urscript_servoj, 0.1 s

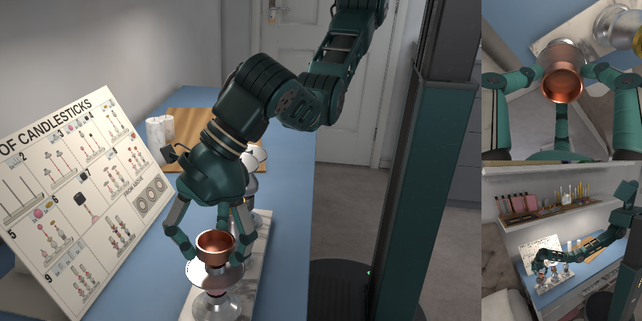R joints -78 60 57 -26 -86 -142, 260 589 910, 0 0 -100, -83 -56 0, 58, tips 0 -37 152, 33 19 152, -32 18 152. Torso joints 557. Base. Camera 112 1040 1285, 21 -87 -45, -97 -24 1
servoj([-1.3532, 1.0545, 0.9889, -0.4590, -1.5072, -2.4790])
rq_move(155)
set_thumb([0.000, -0.037, 0.152])
set_index([0.033, 0.019, 0.152])
set_middle([-0.032, 0.018, 0.152])
set_torso([0.557])
set_base([0.000, 0.000, 0.0000])

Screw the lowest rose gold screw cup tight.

servoj([-1.3138, 1.0010, 1.1065, -0.2285, -1.4454, -2.8292])
rq_move(171)
set_thumb([0.000, -0.032, 0.151])
set_index([0.026, 0.015, 0.151])
set_middle([-0.025, 0.014, 0.151])
set_base([0.000, 0.000, 0.0002])
